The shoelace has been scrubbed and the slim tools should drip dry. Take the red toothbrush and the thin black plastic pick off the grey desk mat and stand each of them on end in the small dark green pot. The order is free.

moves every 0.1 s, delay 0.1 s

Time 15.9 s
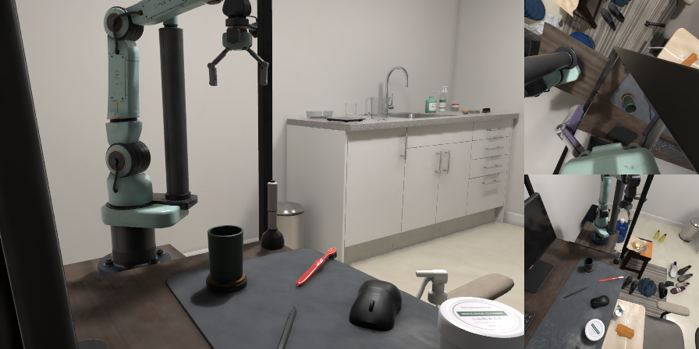C512 R489500479500600500598500478092e428468501

hold
R496500499
R489500499
R478502494
R467505488500501500500
R465510476
R470515463500503500500
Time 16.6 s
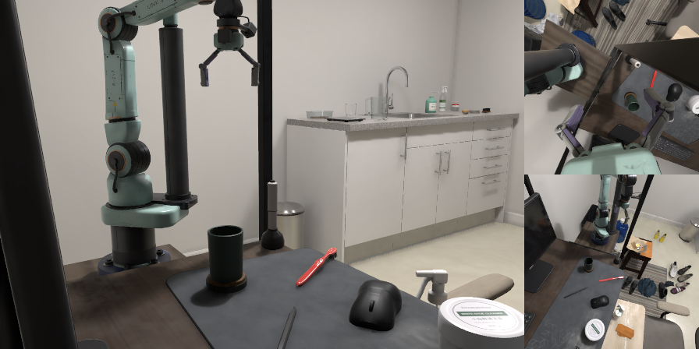C512 R484501478500600500598500478092e423468503

R483522454500504500500
R497528449500505500500
R511534449500506500500
R523539451500506500500
R532542456500507500500
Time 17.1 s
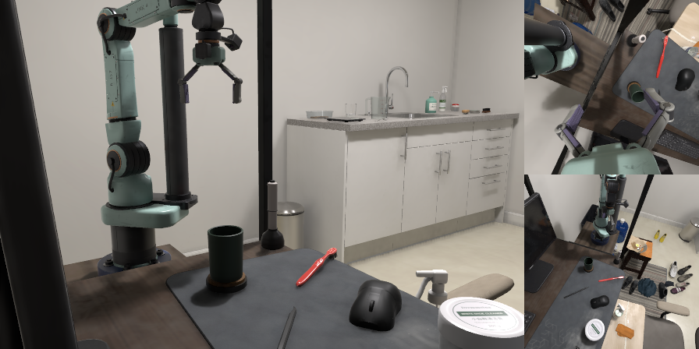C512 R478510460500600500596500473092e425468502

R537543462499508500500
R543544470499508500500
R548546477499508500500
R551547483499508500500e541518465
R553547487500508500500e542522467
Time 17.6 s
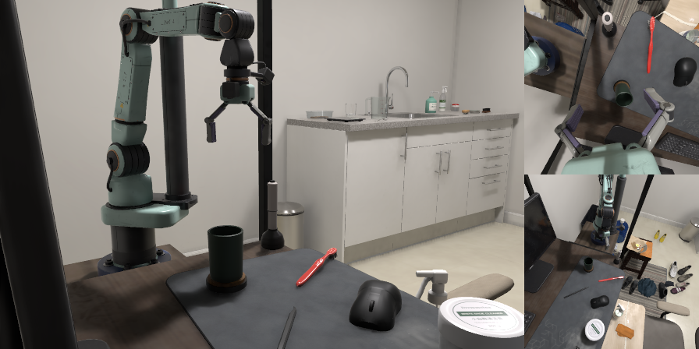C512 R493528445500600500593500463092e441471488

R553548491500508499500
R553548494500507499500
R552548496499506499500
R550547497499505500500
R544540499499504500500
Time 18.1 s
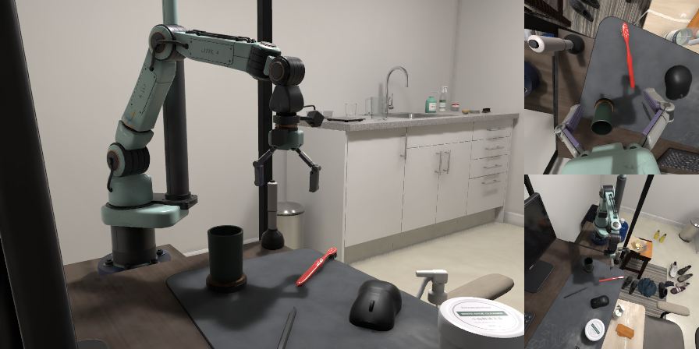C512 R513547441500600500588500453092e458481476

R534531500
R522520500500502499500
hold
hold
hold
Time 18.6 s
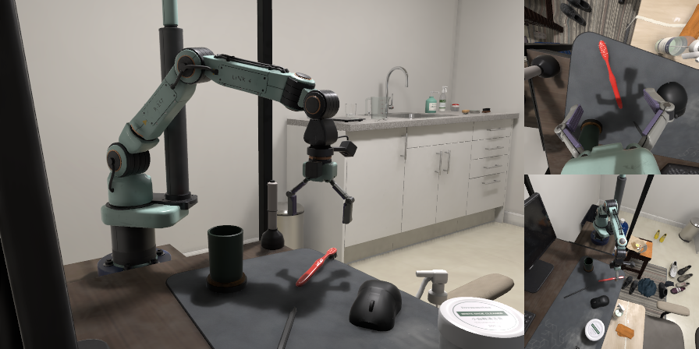C512 R526559440500600500586500450092e470491472

hold
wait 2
R500506501500500500460
R501514501500500500460
R501527502500500500460
R501536502500500500460
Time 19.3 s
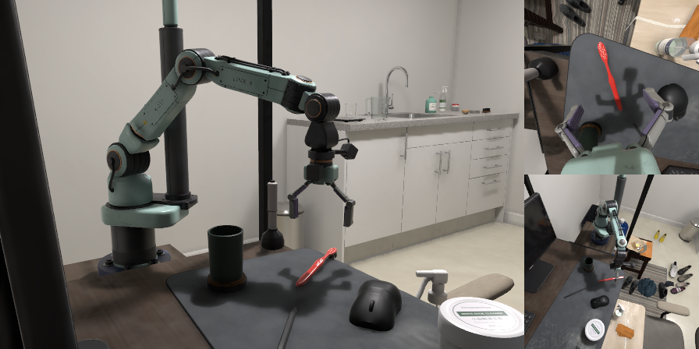C512 R527561440500600500586500450087e470491472

R501539502500500500467
R501535502
R500526501
R500516500
R500508500
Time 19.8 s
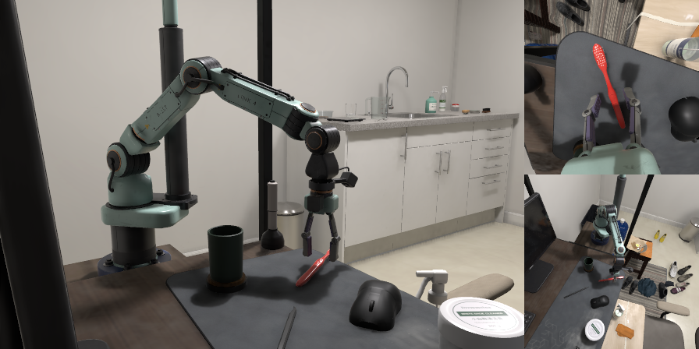C512 R527575441500600500586500450039e473496470

hold
hold
R500500500500500500462
hold
hold
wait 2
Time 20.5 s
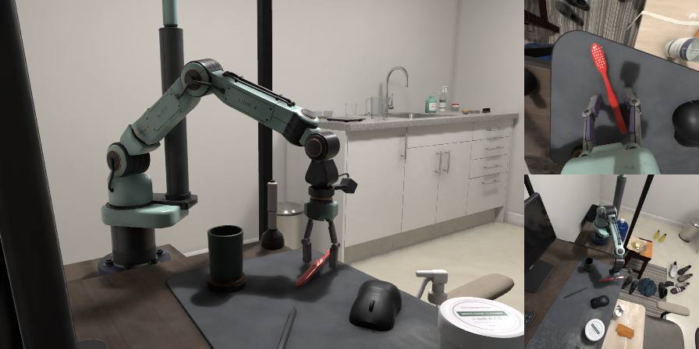C512 R527577441500600500586500450039e473496469

hold
hold
hold
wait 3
R500496500
R500490500
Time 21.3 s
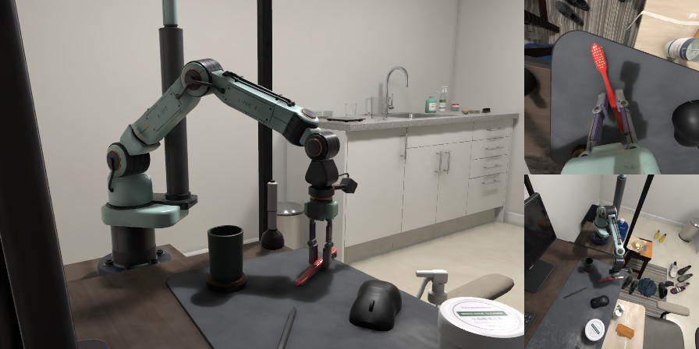C512 R527577441500600500586500450013e473496469

R500481500
R500474500
R500474500
R500479500
R500487500
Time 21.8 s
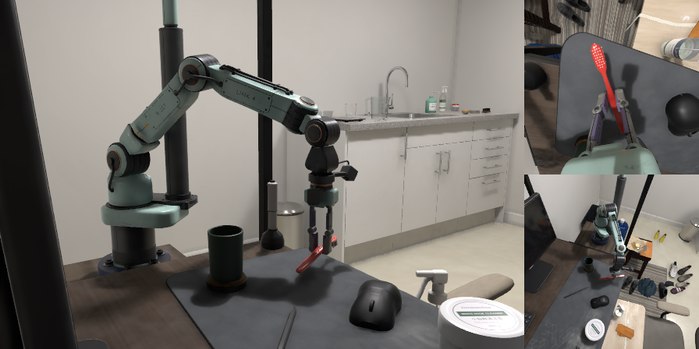C512 R527569441500600500586500450013e472494471

hold
hold
hold
hold
R497496499502499499500
R493490498505499497500
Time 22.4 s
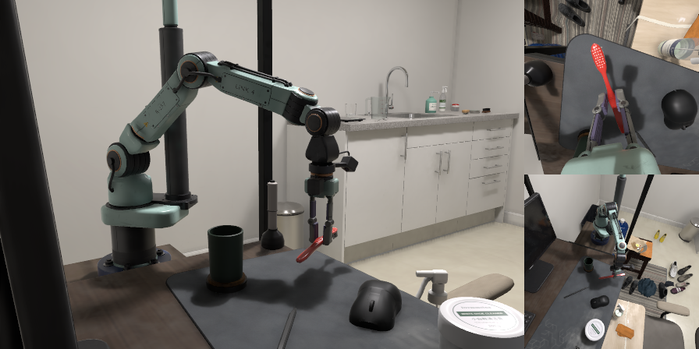C512 R527566441500600500586500450013e471493471

R487481496510499495500
R481474494515498493500
R476469493519498491500
R474465492521497490500
R473463492521497489500
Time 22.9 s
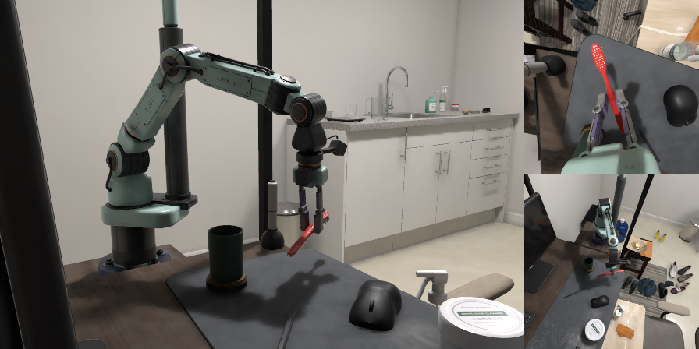C512 R522559440507599514587501451013e462490465

R473463491521497489500
R472464491521498489500
R472465491522498489500
R471465491522498489500
R472466491522497489500
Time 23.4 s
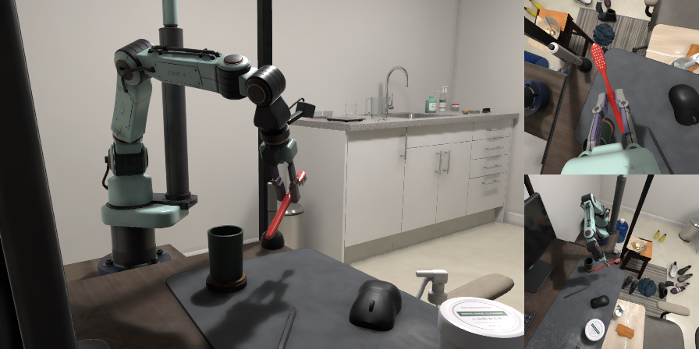C512 R511544436521588543589501455013e445491453

R472469491521497489500
R472473491521497489500
R471480491521497489500
R472486491522498489500
R473491491521498490500
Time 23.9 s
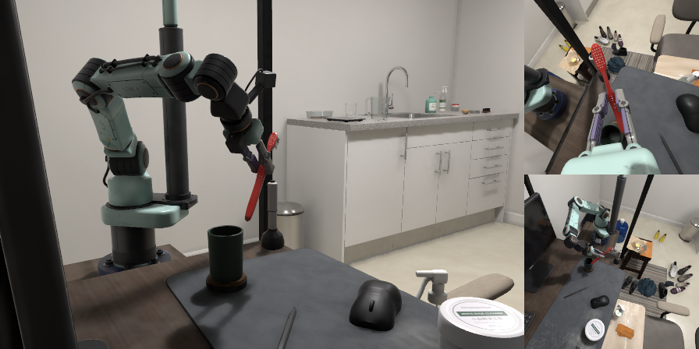C512 R499532433531567567591500458013e431500441

R474494492520498490500
R479496493516498492500
R484497495512498494500
hold
hold
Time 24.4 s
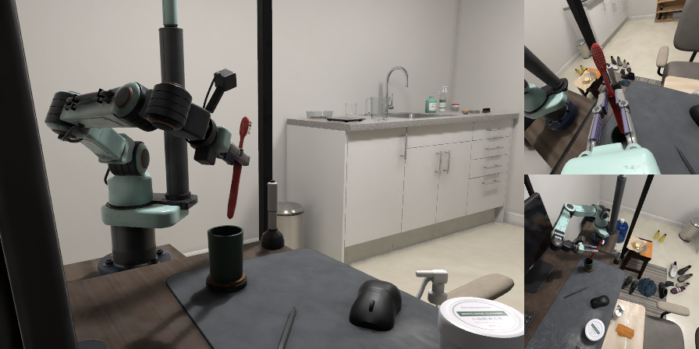C512 R490529430536543583592499461013e423513435

hold
hold
R500505499
R499512498
R498524496
